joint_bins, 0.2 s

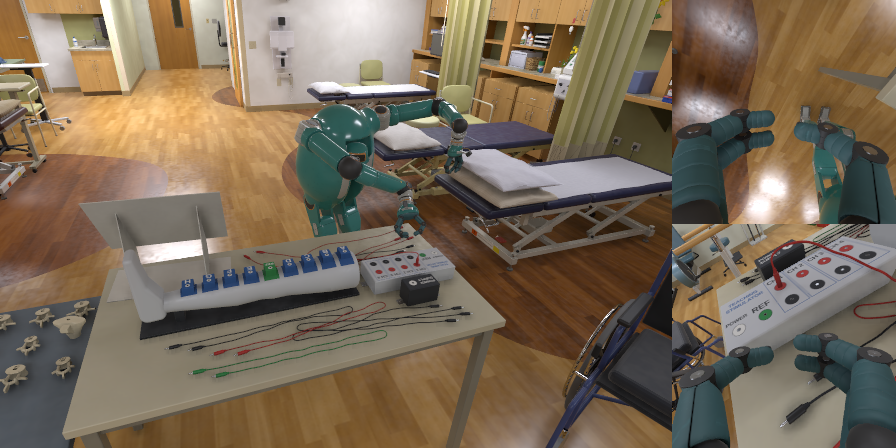R joints 89 29 -96 86 32 -96 -128, 599 -145 90, 67 -53 -52, -71 -66 -25, 19, tips 0 -19 129, 12 17 131, -12 18 131. L joints 84 85 -70 107 -82 85 -49, 443 343 196, 0 0 -100, 1 -100 0, 18, tips 0 18 129, 12 -17 131, -12 -17 131. Torso joints 472. Base. Camera 1408 -1298 912, -65 59 -49, 66 75 2

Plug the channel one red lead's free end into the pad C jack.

123 131 154 138 153 127 142 39 128 128 128 128 128 128 128 128 128 128 128 128 128 128 128 128 37 128 128 128 128 128 128 128 128 128 128 128 128 128
